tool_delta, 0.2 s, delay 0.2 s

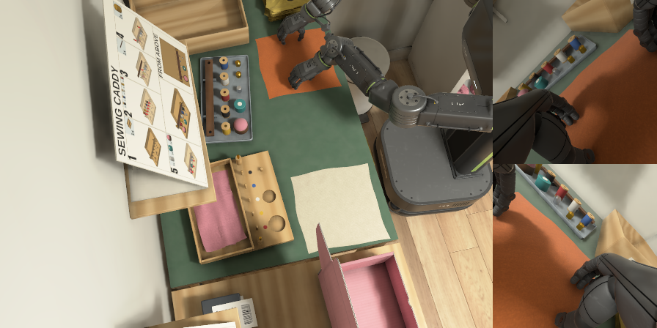R 97 1444 1022, -4 100 -1, -98 -4 -18, 44, tips 13 12 105, 18 68 106, 4 68 105, -10 68 102, -23 70 92. L 128 1444 861, -3 100 -1, 98 4 18, 44, tips 13 -11 104, 17 -68 106, 4 -68 105, -10 -68 102, -23 -70 92. Base. Camera 1458, -4 93 36, 100 4 0

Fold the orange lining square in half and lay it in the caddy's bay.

R500499505500500500501t500500500i500500500m500499500r500500500l500501500 L500501504500500500501t500501499i500500500m500500500r500500500l500499500 B500500500
